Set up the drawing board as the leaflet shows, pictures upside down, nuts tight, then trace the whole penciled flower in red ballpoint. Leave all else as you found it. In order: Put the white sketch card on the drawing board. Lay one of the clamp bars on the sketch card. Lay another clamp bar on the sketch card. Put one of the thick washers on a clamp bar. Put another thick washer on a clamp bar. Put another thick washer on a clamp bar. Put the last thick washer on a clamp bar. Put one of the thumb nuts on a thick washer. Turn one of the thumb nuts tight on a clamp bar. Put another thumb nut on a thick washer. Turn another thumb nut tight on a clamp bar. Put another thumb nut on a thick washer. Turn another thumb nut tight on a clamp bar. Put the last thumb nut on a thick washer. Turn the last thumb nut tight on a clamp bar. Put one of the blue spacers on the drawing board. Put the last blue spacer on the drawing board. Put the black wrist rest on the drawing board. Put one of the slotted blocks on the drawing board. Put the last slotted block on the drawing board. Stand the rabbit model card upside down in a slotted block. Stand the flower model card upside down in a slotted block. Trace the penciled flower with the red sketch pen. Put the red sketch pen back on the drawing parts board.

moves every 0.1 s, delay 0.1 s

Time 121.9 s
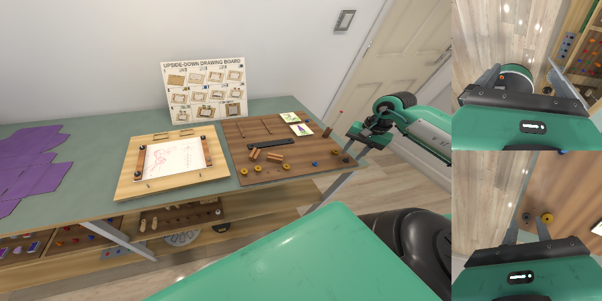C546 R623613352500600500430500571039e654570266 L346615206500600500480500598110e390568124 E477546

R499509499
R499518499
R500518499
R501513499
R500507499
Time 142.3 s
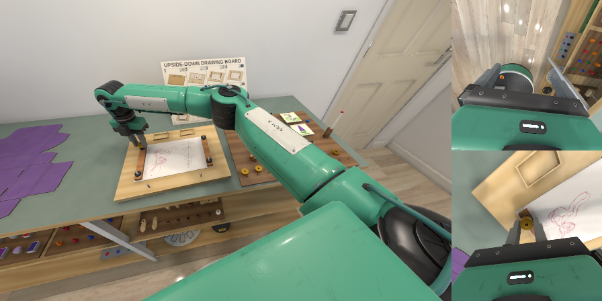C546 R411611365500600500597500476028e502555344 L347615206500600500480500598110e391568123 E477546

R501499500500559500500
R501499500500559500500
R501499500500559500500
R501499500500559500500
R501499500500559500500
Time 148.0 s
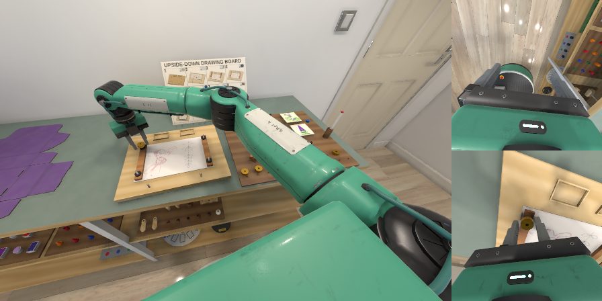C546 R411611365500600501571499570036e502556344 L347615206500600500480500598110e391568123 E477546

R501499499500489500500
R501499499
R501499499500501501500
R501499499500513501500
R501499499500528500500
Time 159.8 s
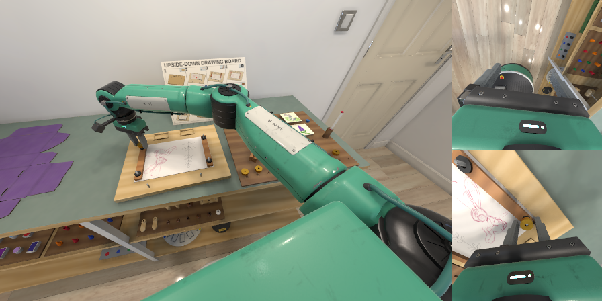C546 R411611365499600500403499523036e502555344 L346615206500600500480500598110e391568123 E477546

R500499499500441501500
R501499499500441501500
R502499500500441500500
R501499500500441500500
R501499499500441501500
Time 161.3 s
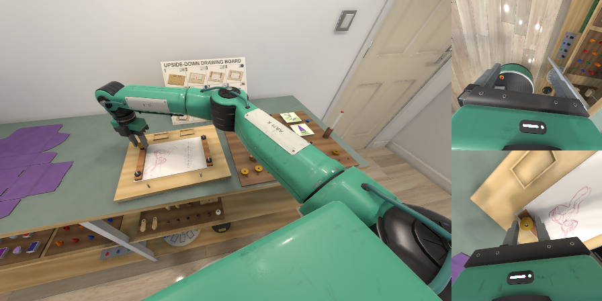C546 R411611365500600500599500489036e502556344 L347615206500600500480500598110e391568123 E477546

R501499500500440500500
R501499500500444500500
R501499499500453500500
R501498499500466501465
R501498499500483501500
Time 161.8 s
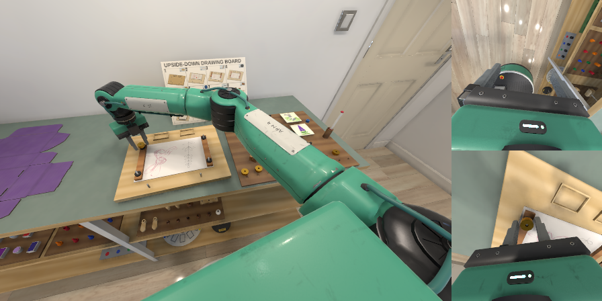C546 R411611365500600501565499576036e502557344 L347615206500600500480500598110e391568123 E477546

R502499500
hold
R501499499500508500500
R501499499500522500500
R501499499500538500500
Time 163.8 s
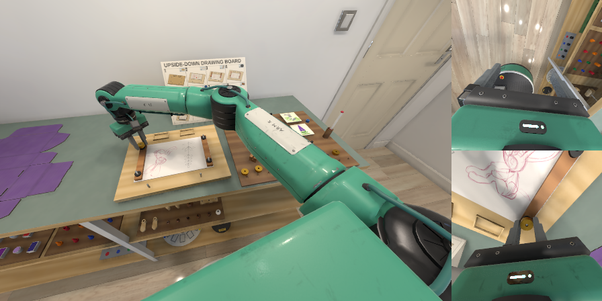C546 R411611365499600500445500417027e502556344 L346615206500600500480500598110e391568123 E477546

R501499499500559500500
R501499499500560500500
R501500499500560500500
R501500499499559500500
R501500499499559500500
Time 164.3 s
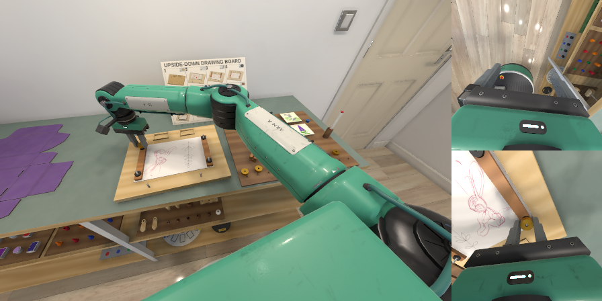C546 R411611365499600501402499522027e502555344 L346615206500600500480500598110e391568123 E477546

R501500499500559500500
R501500499500556500500
R501500499500548500500
R501500499500534500500
R501499499500517500500
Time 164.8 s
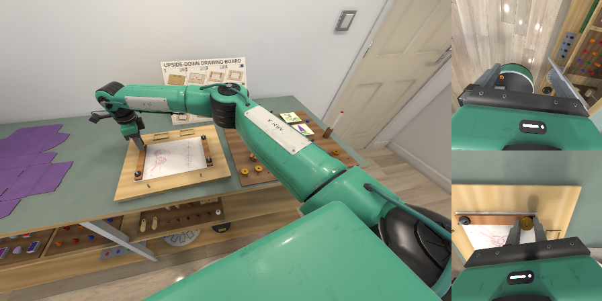C546 R411612365499600501463499593027e502554344 L346615206500600500480500598110e391568123 E477546

hold
hold
R501499499500500500510
R501499499500500500508
R502499500500498500500
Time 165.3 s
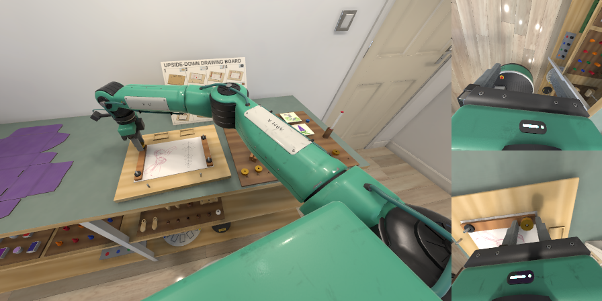C546 R411612365499600501471499596037e502554344 L346615206500600500480500598110e391568123 E477546

R502499500500485500500
R502499500500470500500
R501499500500456500500
R501499500500446500500
R501499499500442500500
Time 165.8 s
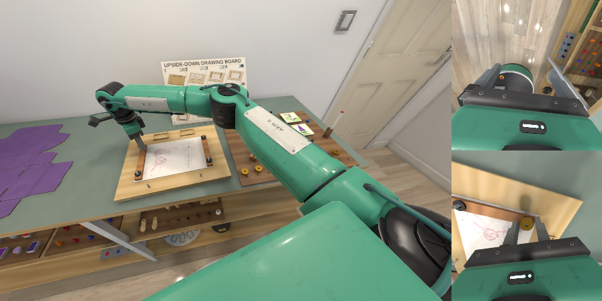C546 R411612365500600501436499577035e502554344 L347615206500600500480500598110e391568123 E477546

R502499499500441501500
R502499499500441501500
R501499500500441500500
R501499499500441500500
R501499499500441500500
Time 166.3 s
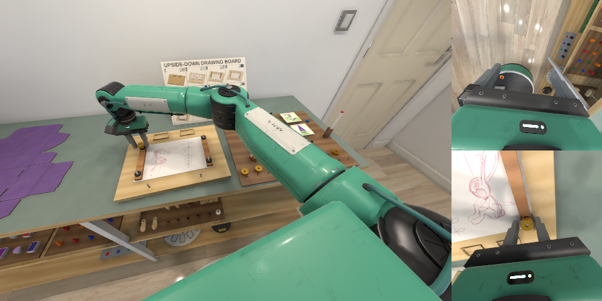C546 R411612365500600500405500469035e502555344 L346615206500600500480500598110e391568123 E477546

R502499500500441501500
R501499500500441501500
R501499500500440501500
R501499499500440500500
R501499499500441500500
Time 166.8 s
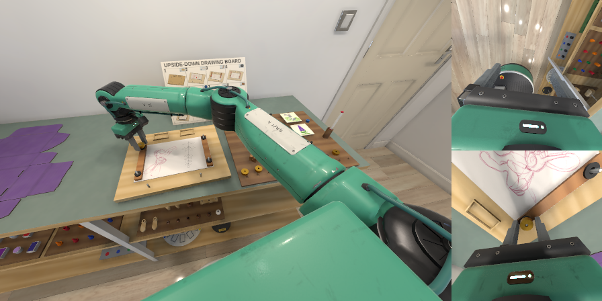C546 R411612365500600500484500401035e502556344 L347615206500600500480500598110e391568123 E477546

R501499499500441500500
R502499500500441500500
R502499500500441501500
R502499500500441501500
R501499499500441500500
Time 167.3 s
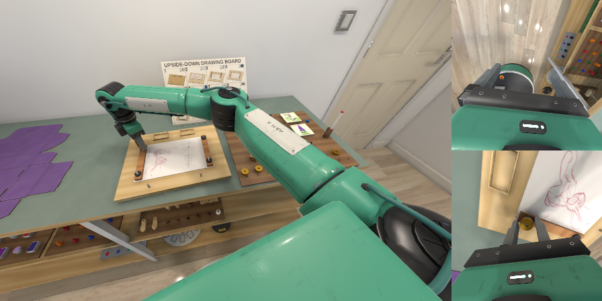C546 R411612365500600500580500439035e502557344 L347615206500600500480500598110e391568123 E477546

R501499499500441500500
R501499499500441500500
R502498500500441500500
R501498500500442500500
R501499500500449500500
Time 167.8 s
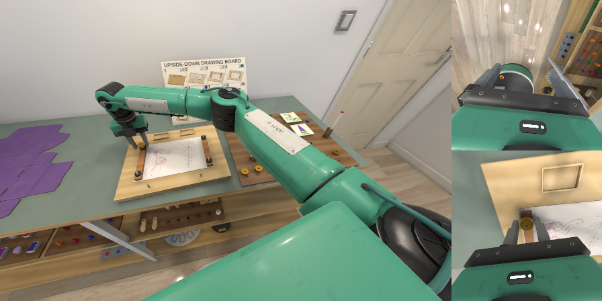C546 R411612365500600501591500542035e502557344 L347615206500600500480500598110e391568123 E477546

R501499499500458500465
R501499499500475500500
hold
hold
R501499499500502501500
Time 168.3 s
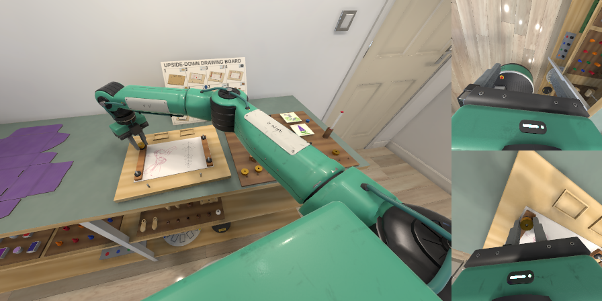C546 R411612365500600501558499581027e502557344 L346615206500600500480500598110e391568123 E477546

R501499499500514501500
R501499499500530500500
R501499499500544500500
R501499499500554500500
R501499499500558500500
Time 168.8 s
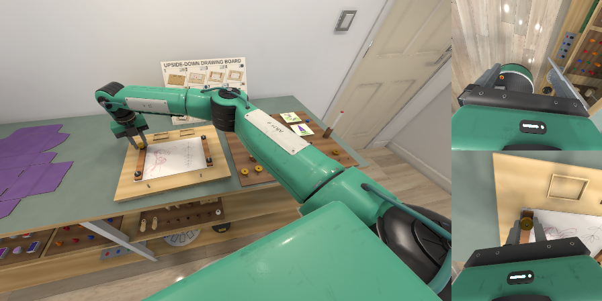C546 R411612365500600501590500544027e502557344 L346615206500600500480500598110e391568123 E477546

R501499499500559500500
R501499499500559500500
R501499499500559500500
R501499499500559500500
R501499499500559500500
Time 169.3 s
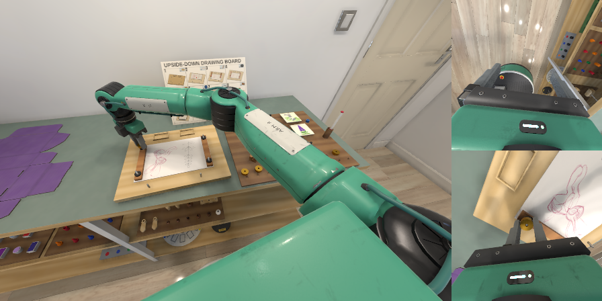C546 R411612365500600501581500441027e502557344 L346615206500600500480500598110e391568123 E477546

R501499499500559500500
R501499499500560500500
R501499499500560500500
R501498499500559500500
R501498499500559500500
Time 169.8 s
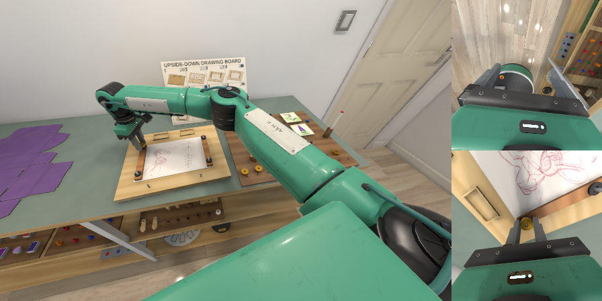C546 R411612365500600500485500401027e502556344 L346615206500600500480500598110e391568123 E477546

R501498499500560500500
R501498499500560500500
R501498499500559500500
R501498499500559500500
R501498499500559500500
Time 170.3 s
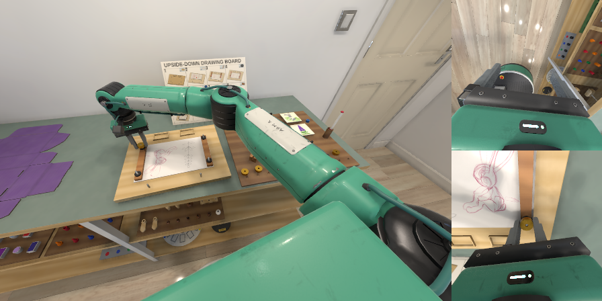C546 R411612365499600501405499468027e502556344 L346615206500600500480500598110e391568123 E477546

R501498499500559500500
R501498499500557500500
R501499499500488500500
hold
hold
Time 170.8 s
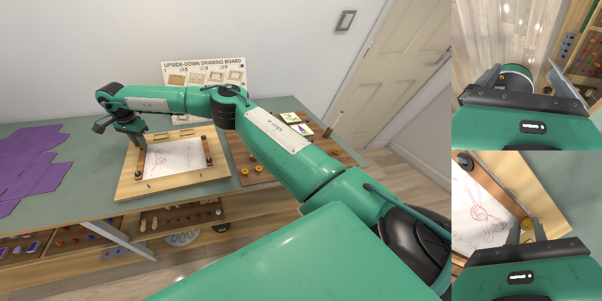C546 R411612365500600501402500518028e502555344 L347615206500600500480500598110e391568123 E477546

hold
hold
R501499500500500501512
hold
hold
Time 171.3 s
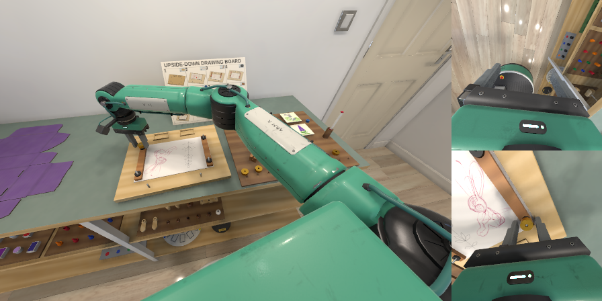C546 R411612365499600501401499511039e502555344 L346615206500600500480500598110e391568123 E477546

hold
R502497499
R502488499
R504478499500498500504
R514474496500490500500
R526477493500480500500
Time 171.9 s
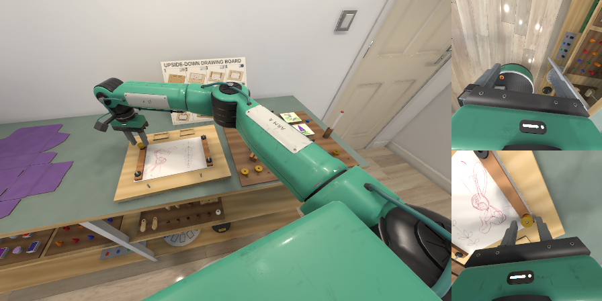C546 R412607365499600501400499510043e503553345 L347615206501600500480500598110e391568123 E477546

R537485491500473500500
R543493489500469500500
R544499488500467500500
R544501488500467500500
R544502488499467499500
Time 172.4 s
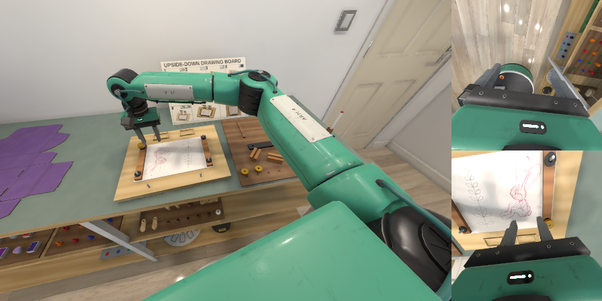C546 R429601360499600501407499462043e523549354 L346615206501600500480500598110e391568123 E477546

R545501488499467499500
R545502488499467500500
R545502488499467500500
R544502488499467499500
R544502487500467499500
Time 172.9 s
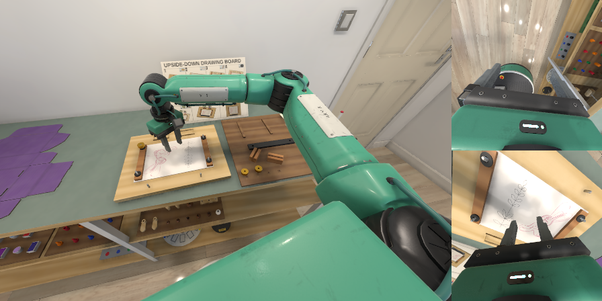C546 R452602354499600500445500416043e545551359 L346615206501600500480500598110e391568123 E477546

R544503488500467500500
R545502488499467500500
R545502488499467499500
R544502488500467499500
R543502488500467500500e541502493
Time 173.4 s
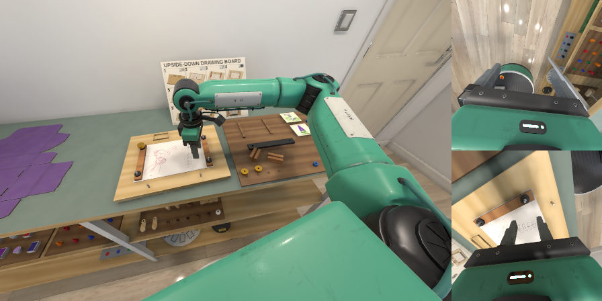C546 R475604348499600500503500400043e567553359 L346615206501600500480500598110e390568123 E477546

R544502488499468500500e542502491
R544502488499468499500e541503489 Le498500502
R544502489500467499500e540504487
R543503489500467500500e541504484
R543502488499468500500
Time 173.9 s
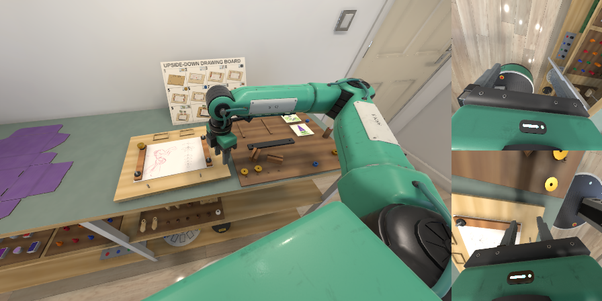C546 R498605342500600500560500420043e589555353 L346615206501600500480500598110e390568123 E477546

R539505489499472499500
R532507491500476499500
R523510494500483500500
R515510496500489500500
hold
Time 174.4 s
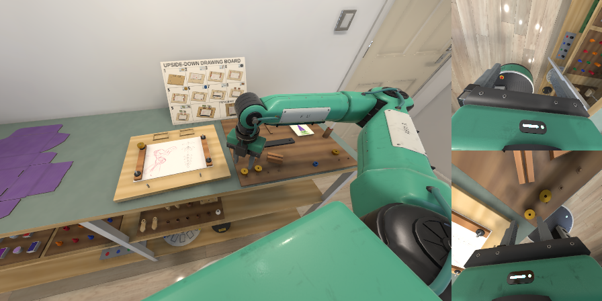C546 R515608337500600500590500456043e607557345 L346615206500600500480500598110e390568124 E477546

R502501499
hold
hold
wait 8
R500500499
hold
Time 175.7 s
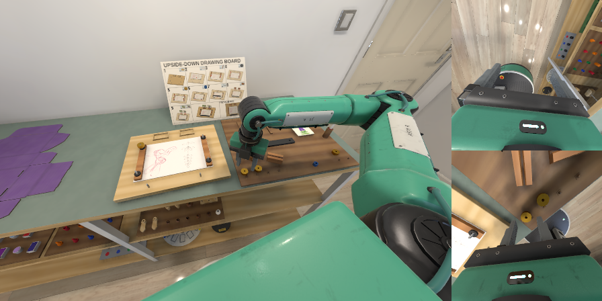C546 R517610336500600500592500460043e609558344 L346615206500600500480500598110e390568124 E477546

hold
R501501500
R501506500
R500512500
R500516499
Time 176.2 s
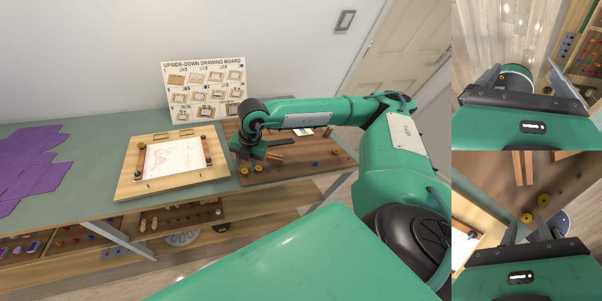C546 R517612337500600500592500460043e609559344 L346615206500600500480500598110e390568124 E477546

R500518499
R501514499500499501500
R501509500
R501504499
R500501499500500500460
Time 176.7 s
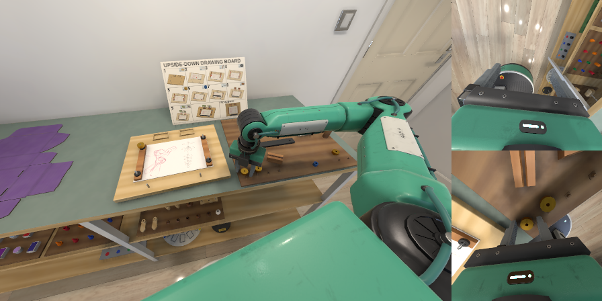C546 R517619336500600500592500461043e609563344 L346615206500600500480500598110e390568124 E477546

R501500499500500500460
R501499500500500500469
hold
R501498500
R501490500
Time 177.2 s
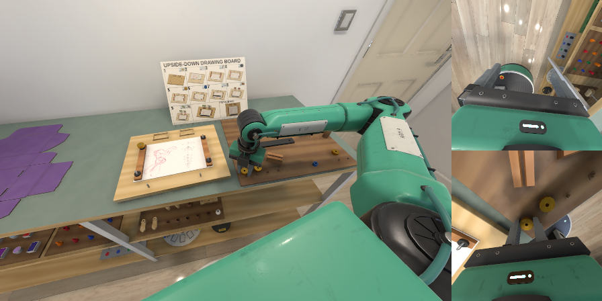C546 R517619336500600500592500461028e609563344 L346615206500600500480500598110e390568124 E477546

R499480499
R492469499500496500500e490484506 Le499500501
R482463498500490500500e479480512
R467469498500483500500 Le499499501
R454481497500476500500
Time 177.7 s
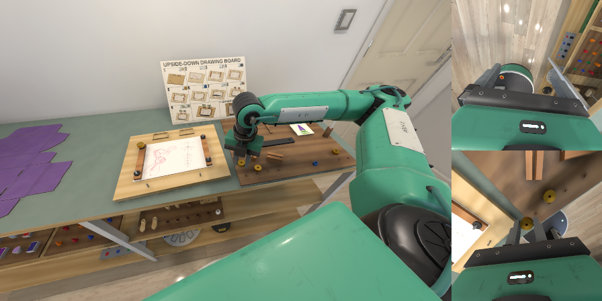C546 R513607336500600500594500467028e605556346 L346614206500600500480500598110e390568124 E477546

R447491497500473500500
R447499496500472500500
R447499496500472501500
R447499496500471501500
R446500497501471501500
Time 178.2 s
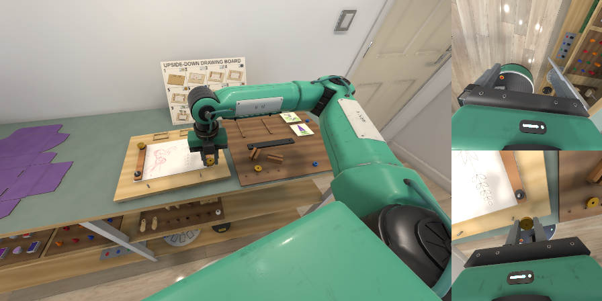C546 R483603335501600500598500520028e575554357 L346615206500600500480500598110e390568124 E477546

R446500497501472501500
R447499496500472501500
R447499497500472501500
R447499497500472501500
R447499497500472501500
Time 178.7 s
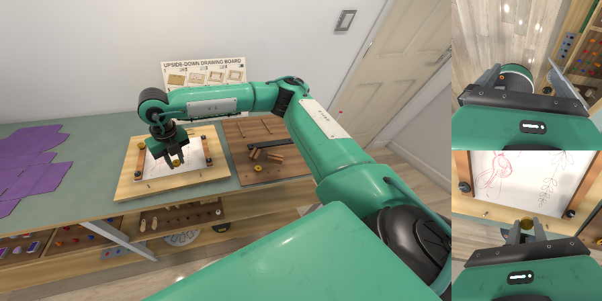C546 R454603333501600500575499566028e545555359 L346615206500600500480500598110e391568123 E477546

R447499497501472501500
R449500497501473501500
R454500497500475501500
R460501498500478501500
R471503499501484501500
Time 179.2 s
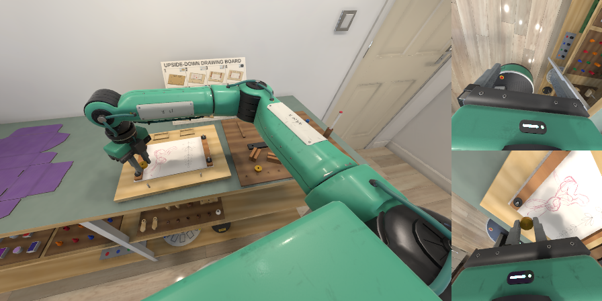C546 R427603331501600500534500594028e519555353 L346615206500600500480500598110e391568124 E477546

R482505500501490501500
R492503501500495501500
hold
hold
R501499499
hold
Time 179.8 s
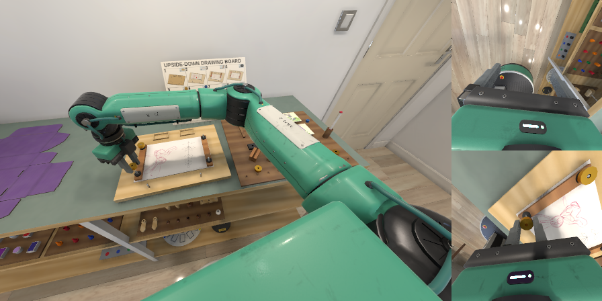C546 R420605332500600501521500598028e511556349 L347615206500600500480500598110e391568123 E477546

hold
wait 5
R502500499
R502502499
R502504499
R502505499
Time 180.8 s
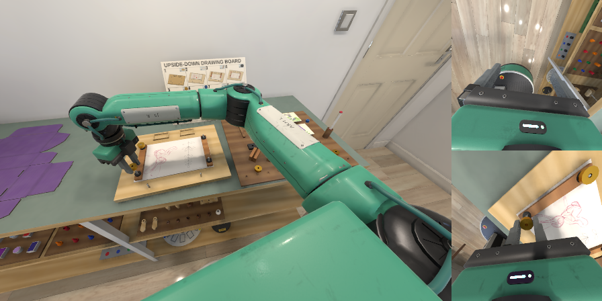C546 R420605331500600501522499598028e511556349 L346615206500600500480500598110e391568124 E477546

R502505499
R502505500
R501504500
R501504499
R502498500
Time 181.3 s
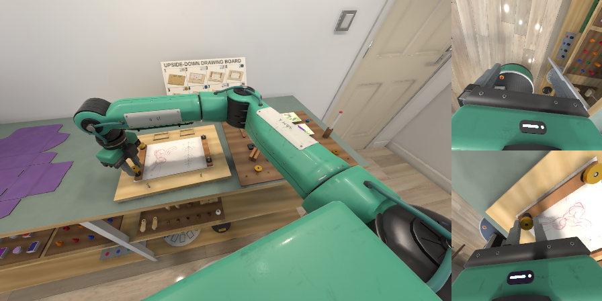C546 R420608331500600501522500598028e511558349 L346615206500600500480500598110e391568124 E477546

R502496500
hold
hold
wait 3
R501501499
R501502499
